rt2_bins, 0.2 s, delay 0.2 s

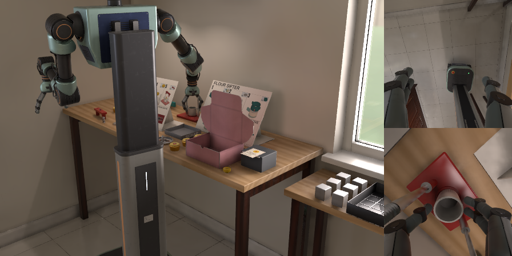R 402 -619 59, 0 1 -100, 42 91 0, 59, tips 0 -39 145, 12 38 146, -12 38 146. L 472 211 189, 0 0 -100, 0 -100 0, 126, tips 0 75 145, 12 -74 147, -12 -74 147. Base. Camera -1710 748 796, 80 -51 -32, -55 -84 -1

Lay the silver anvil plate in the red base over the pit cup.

0 128 128 138 128 128 128 133 128 128 128 128 128 128 128 128 128 128 128 128 128 128 128 0 128 128 128 128 128 128 128 128 128 128 128 128
